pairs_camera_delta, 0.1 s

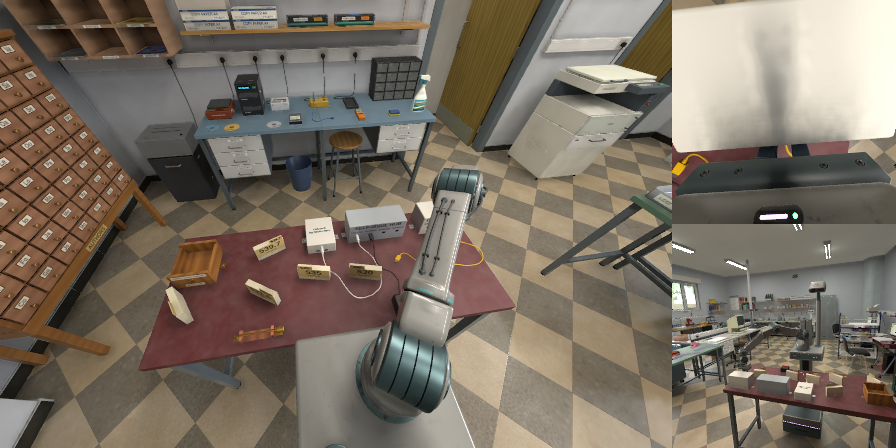R 472 12 985, 0 67 74, 99 -11 10, 16. Base. Head -9 49. Camera 803, 0 -66 -75

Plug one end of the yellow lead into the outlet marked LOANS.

position x=-1 y=-3 z=+3 rotation rx=+0.5 ry=+0.0 rz=+0.0 grip=-15 | base forward=+0 left=+0 turn_left=+0.0
